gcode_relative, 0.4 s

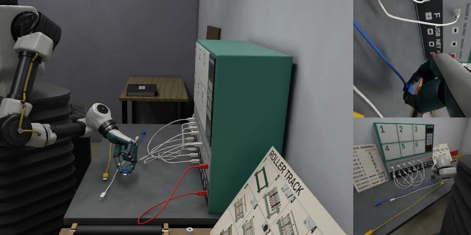R 149 -426 875, -46 -47 -76, 72 -70 0, 4, tips 15 34 124, 16 62 125, 7 44 64, -10 41 57, -22 41 52. Base. Camera -534 -1291 1386, 70 65 -28, 68 -73 2

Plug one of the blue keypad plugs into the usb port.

G91 G1 X28.8 Y15.0 Z28.7 A0.1 B0.0 C16.5 S0.0
M100 (thumb) -0.1 -2.2 1.1
M100 (index) -0.5 1.3 0.3
M100 (middle) 0.0 1.0 -0.7
M100 (ring) -1.0 0.4 0.0
M100 (little) -0.4 1.1 -0.9
